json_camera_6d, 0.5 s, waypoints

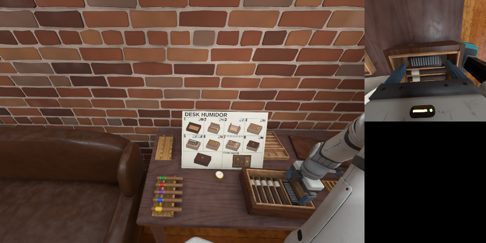R 475 284 650, 0 77 64, -7 63 -77, 103. Base. Camera 707, 0 -77 -64
{"arm": {"position": [0.475, 0.284, 0.650], "rotation": [0.998, 0.045, -0.048, -0.066, 0.634, -0.771], "gripper": 0.103}, "base": [0.000, 0.000, 0.000]}

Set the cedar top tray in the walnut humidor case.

{"arm": {"position": [0.475, 0.237, 0.612], "rotation": [0.998, 0.044, -0.051, -0.067, 0.633, -0.771], "gripper": 0.103}, "base": [0.000, 0.000, -0.001]}
